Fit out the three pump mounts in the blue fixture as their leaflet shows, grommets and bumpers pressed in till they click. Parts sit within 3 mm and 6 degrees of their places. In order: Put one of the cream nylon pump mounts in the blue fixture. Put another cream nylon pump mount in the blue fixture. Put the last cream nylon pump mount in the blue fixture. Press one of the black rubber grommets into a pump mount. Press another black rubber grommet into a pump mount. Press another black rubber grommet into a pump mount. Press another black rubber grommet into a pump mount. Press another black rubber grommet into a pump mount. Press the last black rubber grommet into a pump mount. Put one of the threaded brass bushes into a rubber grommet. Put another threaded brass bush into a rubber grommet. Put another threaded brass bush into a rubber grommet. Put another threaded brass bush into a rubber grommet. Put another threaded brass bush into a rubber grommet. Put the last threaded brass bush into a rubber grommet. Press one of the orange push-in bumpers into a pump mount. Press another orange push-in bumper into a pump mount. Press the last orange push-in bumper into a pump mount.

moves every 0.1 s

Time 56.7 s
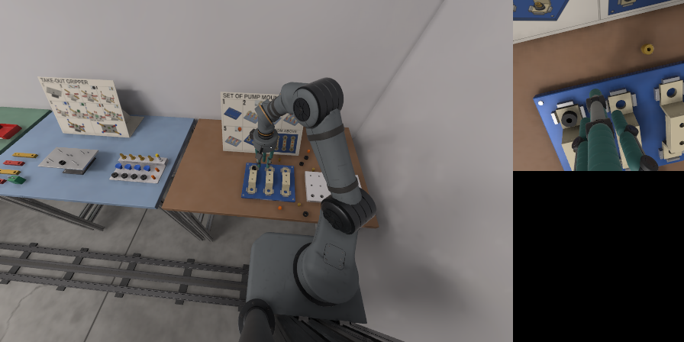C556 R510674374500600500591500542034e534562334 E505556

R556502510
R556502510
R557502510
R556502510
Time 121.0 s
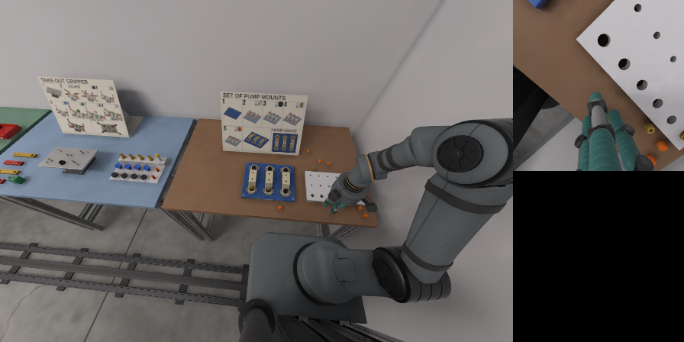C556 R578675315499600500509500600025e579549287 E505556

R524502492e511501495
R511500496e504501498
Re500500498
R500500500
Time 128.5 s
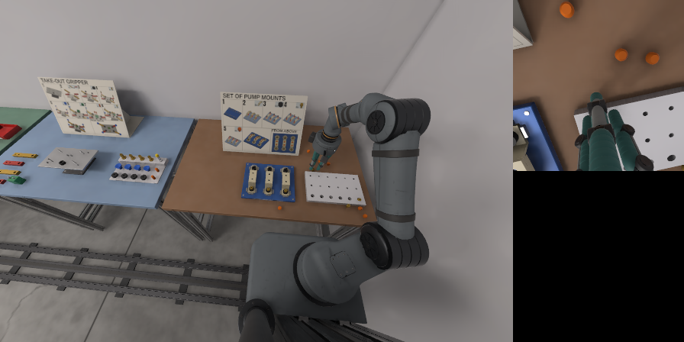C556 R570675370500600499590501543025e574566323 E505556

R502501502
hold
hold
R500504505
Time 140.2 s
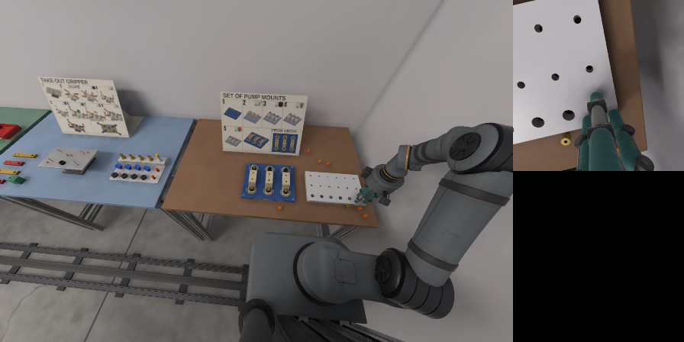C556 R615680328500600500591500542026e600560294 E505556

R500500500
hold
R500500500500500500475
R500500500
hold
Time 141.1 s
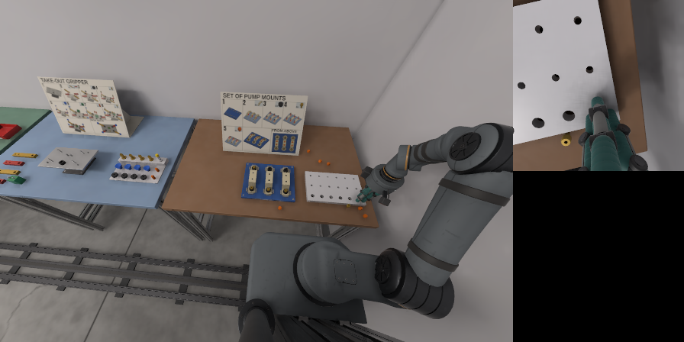C556 R615680328500600500591500542013e600560294 E505556

hold
hold
hold
R500492499
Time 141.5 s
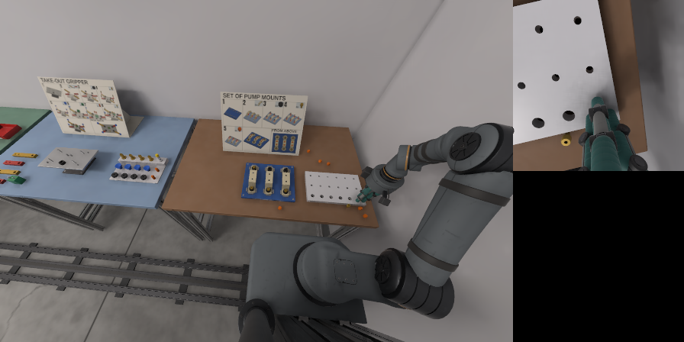C556 R615680328500600500591500542013e600560294 E505556

R498485500
R487480505
R473480511
R461486517
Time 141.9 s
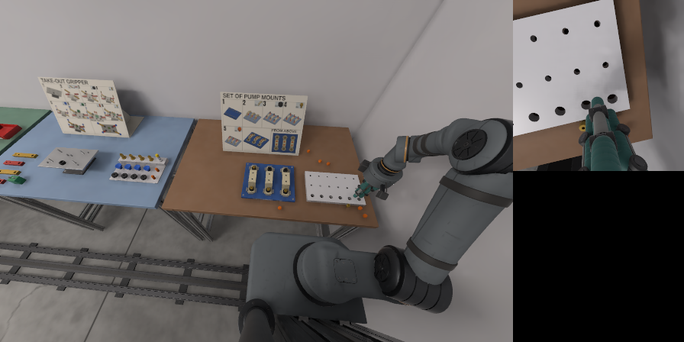C556 R607672331500600500591500542012e595555292 E505556

R453493520
R450497520
R451498520
R451497520e477503513
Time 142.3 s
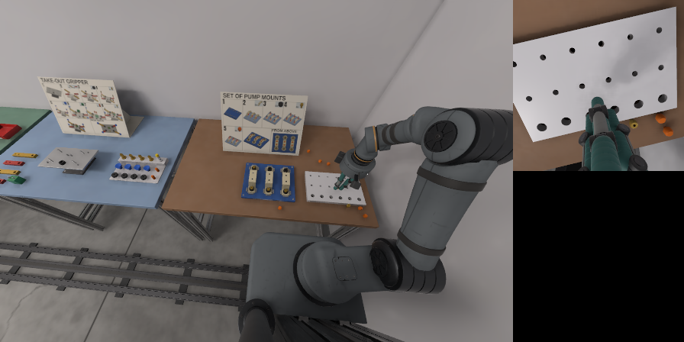C556 R589670339501600500591499542012e585554298 E505556

R451497521
R450497520
R450498520
R451498521
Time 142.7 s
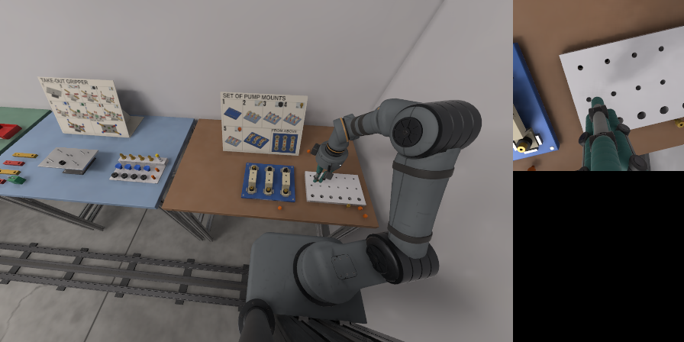C556 R565669349501600500591499542012e574555305 E505556

R451497520
R451497520
R451497520
R451498520
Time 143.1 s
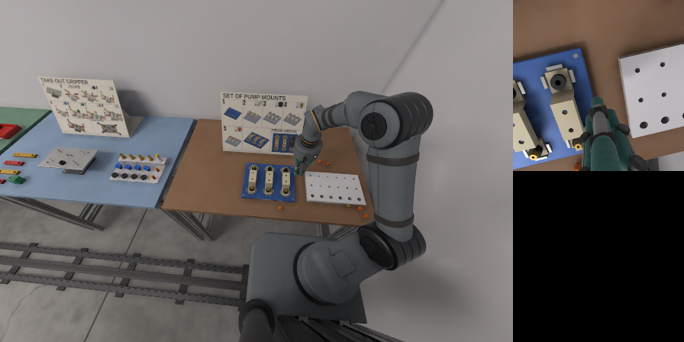C556 R544668358501600499591500542012e563558313 E505556

R451498520e473511518
R451497520e472511517
R452497520e471512519
R455501519e472512518
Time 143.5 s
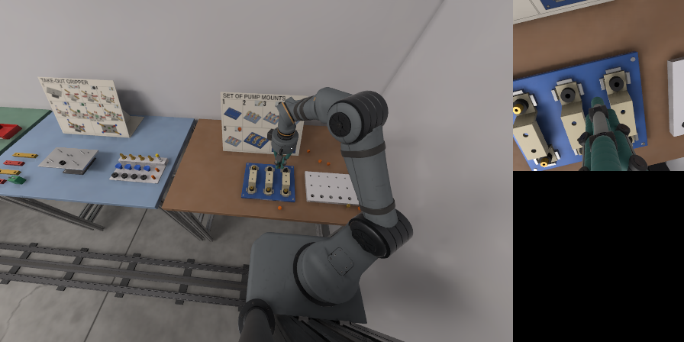C556 R523667366501600499591500542012e550563322 E505556

R462507516e476513515
R477512510501500501500
R492515503
R500510500
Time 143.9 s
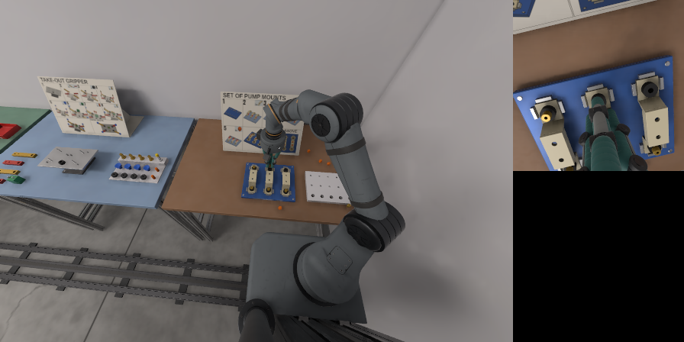C556 R515672370501600500591500542012e542567327 E505556

hold
hold
hold
R500501500
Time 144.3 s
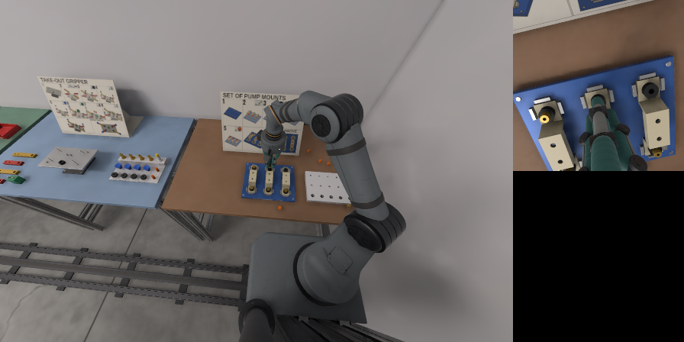C556 R515672370500600500591500542012e543568327 E505556

R500503500
R500504500
R500503500
R500503500
hold
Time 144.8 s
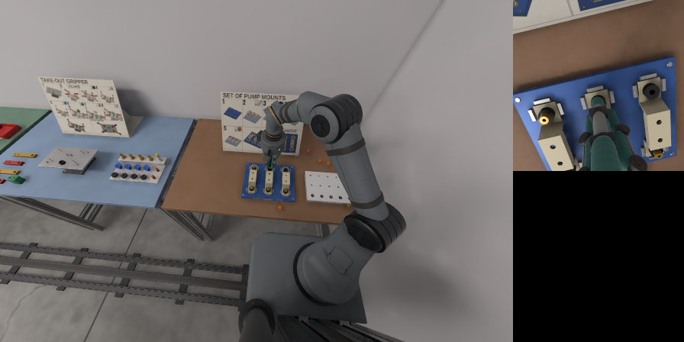C556 R515673370500600500591500542012e542568327 E505556

hold
R500500500
R500498500
hold
R501498500
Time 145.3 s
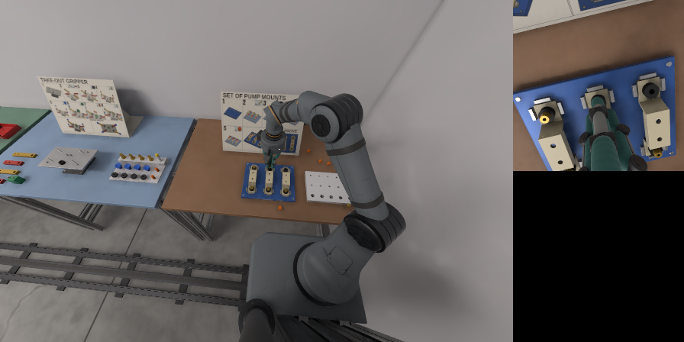C556 R515672370500600500591500542012e543568327 E505556

hold
hold
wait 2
R500502500
R500503500
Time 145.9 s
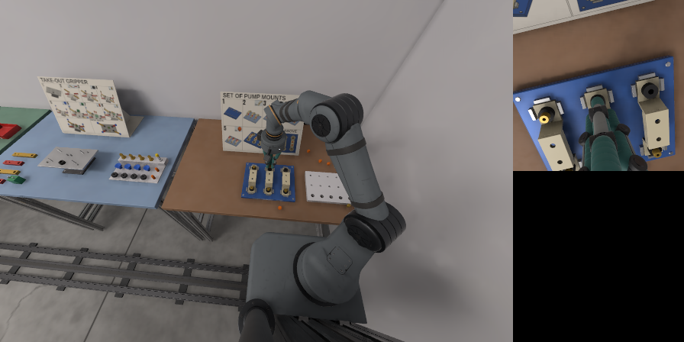C556 R515672370500600500591500542012e543568327 E505556

R500504500
R500504500
hold
hold
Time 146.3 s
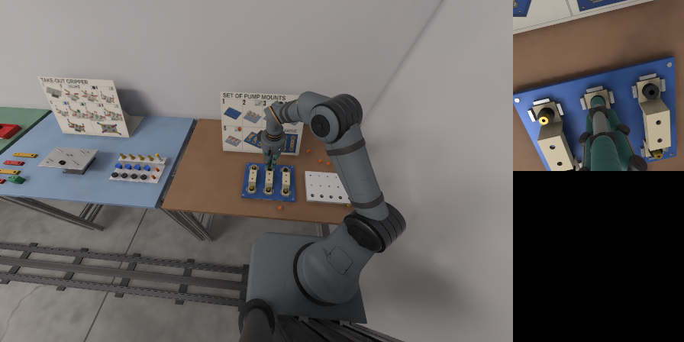C556 R515673370500600500591500542012e542568328 E505556

R500500500
R500498500
R500497499
R500498498
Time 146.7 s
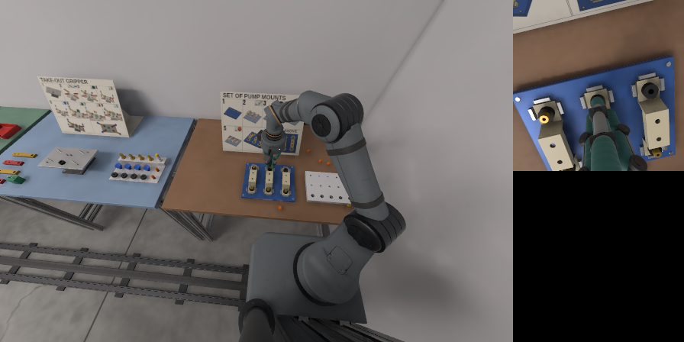C556 R515672369500600500591500542012e543567327 E505556

R500501499
R500504500
R500504500
R500503500
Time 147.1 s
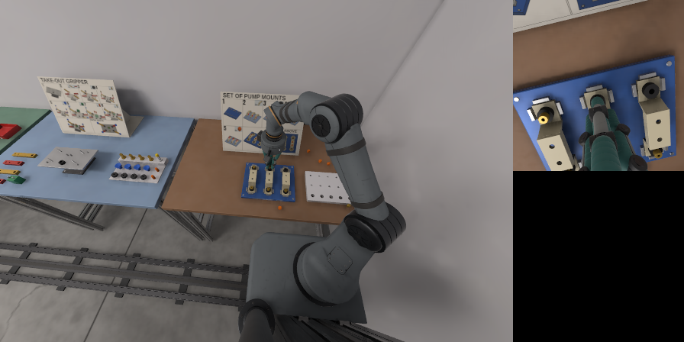C556 R515673369500600500591500542012e543568327 E505556

hold
hold
R500500500
R500497500
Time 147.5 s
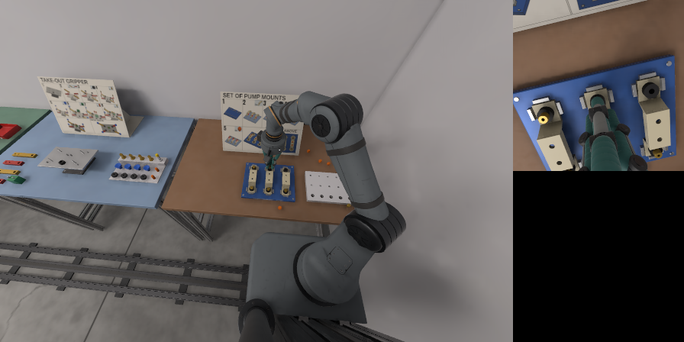C556 R515672369500600500591500542012e543568327 E505556

R501497501
R502499502
R502502502
R501503501
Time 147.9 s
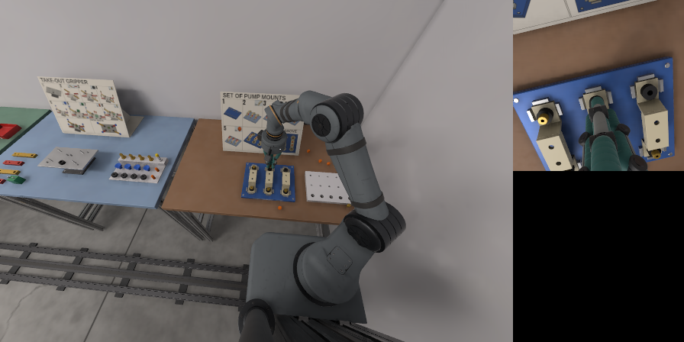C556 R516672370500600500591500542012e543568327 E505556

R500503500
R500504500
hold
hold
R500501500
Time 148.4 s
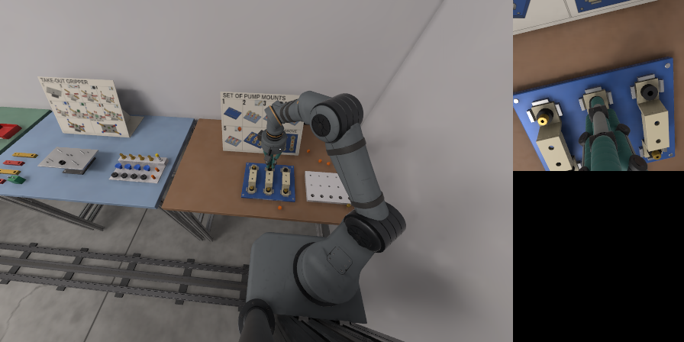C556 R516673370500600500591500542012e543568328 E505556

R500498500
R498498500
R497499501
R498501501
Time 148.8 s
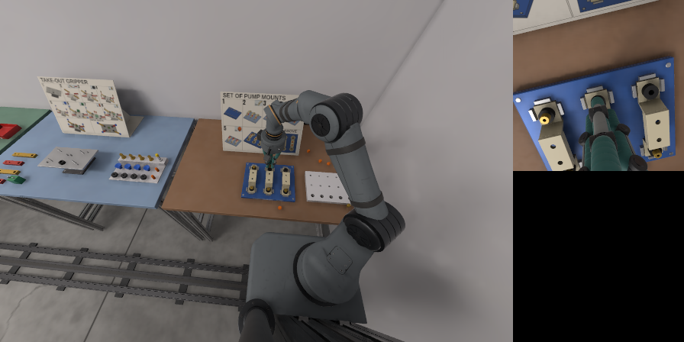C556 R515672370500600500591500542012e542568328 E505556

R499503500
R499503500
R500504499
hold
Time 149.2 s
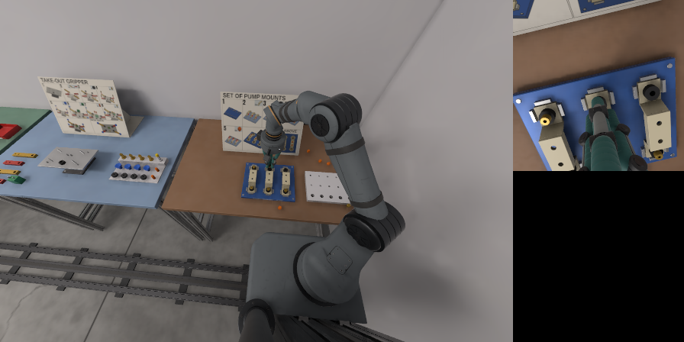C556 R515673371500600500591500542012e542568328 E505556

hold
R500501500
R500498499
R501498498
R502499497
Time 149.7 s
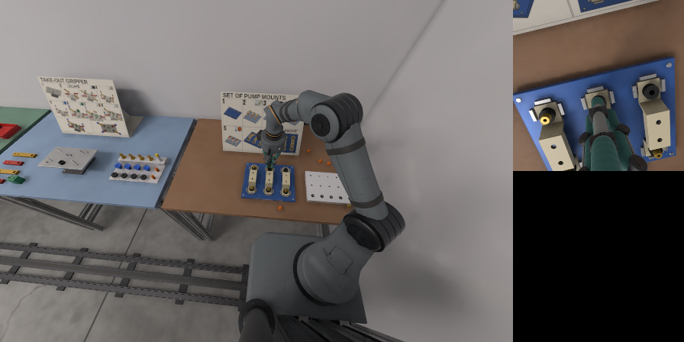C556 R515672370500600500591500542012e543567327 E505556

R502501498
R501503500
R500504500
R500504500
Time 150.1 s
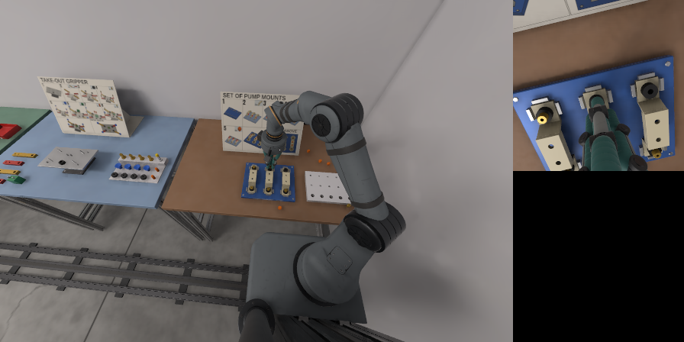C556 R516673369500600500591500542012e543567327 E505556

hold
hold
R500500500
R500498501
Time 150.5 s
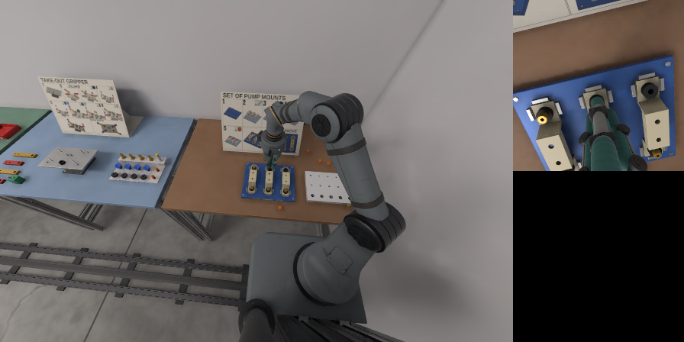C556 R515672369500600500591500542012e543567327 E505556

R500497502
R500498503
R499501502
R499504501
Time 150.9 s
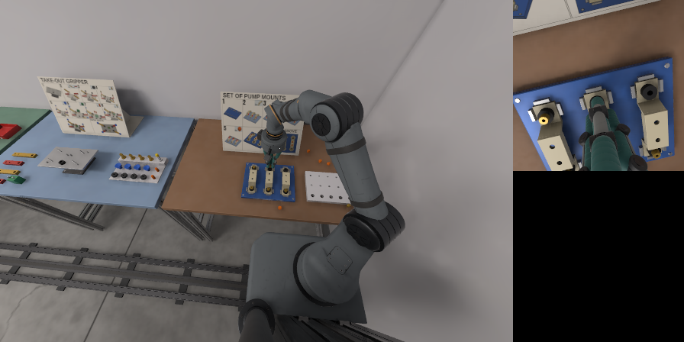C556 R515672370500600500591500542012e543567328 E505556

R499504500
R500504500
hold
hold
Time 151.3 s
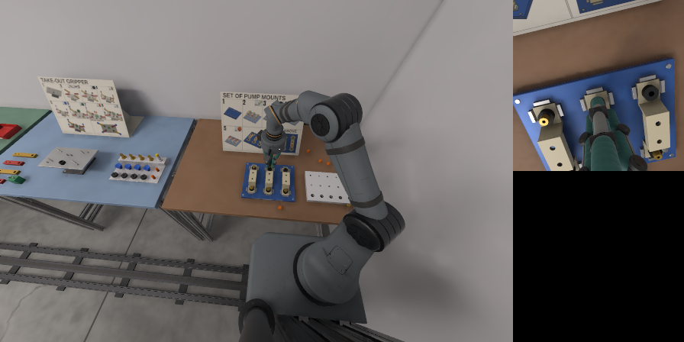C556 R515673371500600500591500542012e542568328 E505556

R500501500
R500498500
R499498499
R498499497
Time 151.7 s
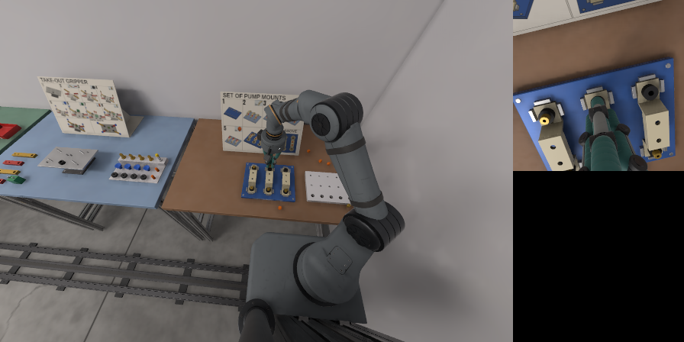C556 R515672370500600500591500542012e543567327 E505556

R498501498
R499503500
R500504500
R500503500
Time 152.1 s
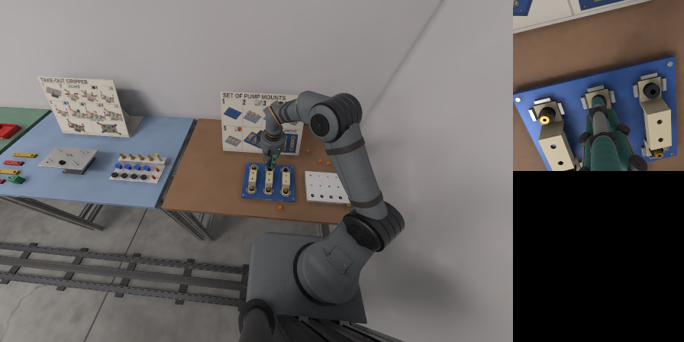C556 R515673370500600500591500542012e542568328 E505556

R500504500
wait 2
R500500500
R500498500
R501497499
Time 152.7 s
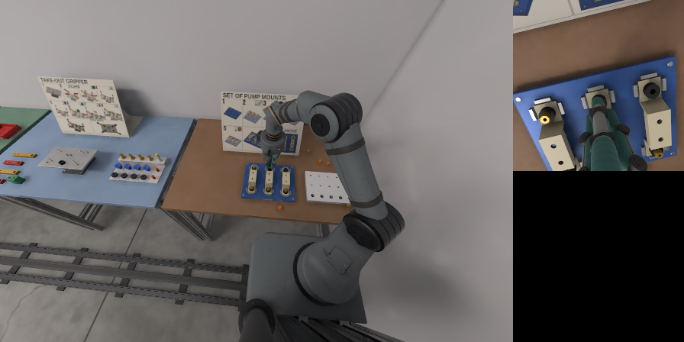C556 R515672370500600500591500542012e542567327 E505556

R502498498
R502501498
R501504499
R500504500
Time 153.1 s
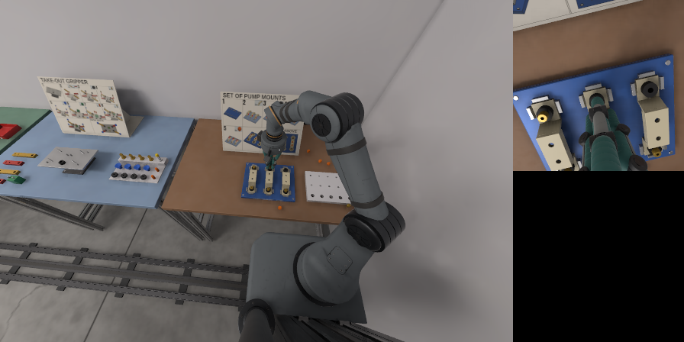C556 R515673369500600500591500542012e543567327 E505556

R500503500
R500504500
hold
hold
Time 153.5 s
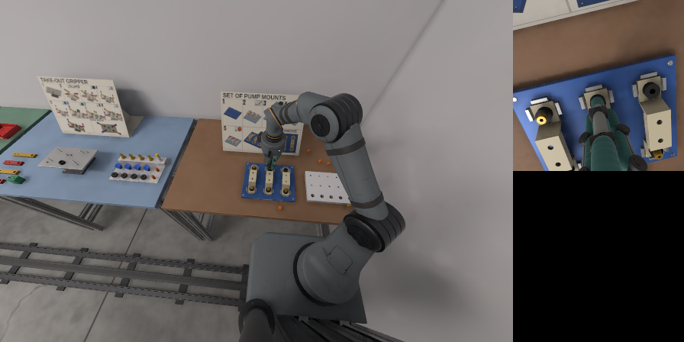C556 R515674369500600500591500542012e542568327 E505556

hold
R501502500
R500505501
R500506501
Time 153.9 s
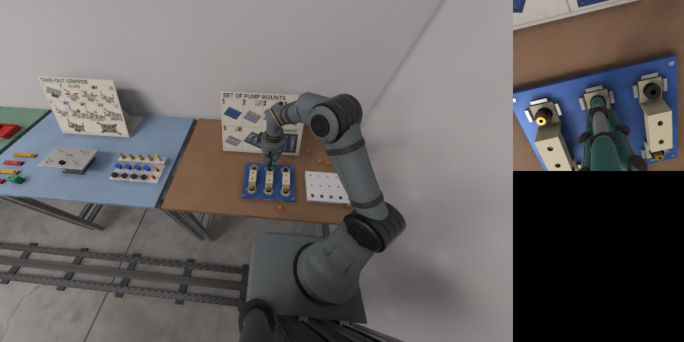C556 R515674369500600500591500542012e542568328 E505556

R500507501500500500510
R501506501500500500507
hold
hold
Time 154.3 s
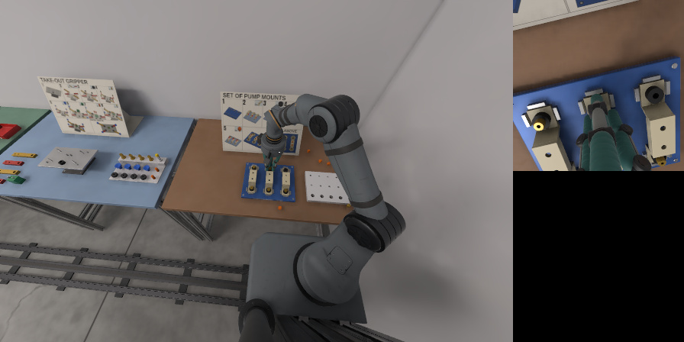C556 R515676369500600500591500542023e542569328 E505556

hold
hold
hold
hold
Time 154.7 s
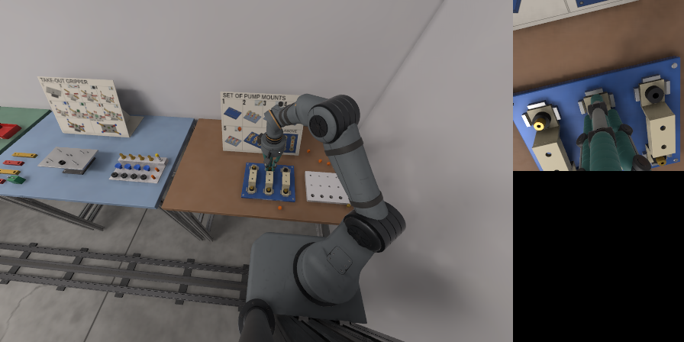C556 R515676369500600500591500542020e542569328 E505556

hold
R500492500
R500482500
R505469497500502500500
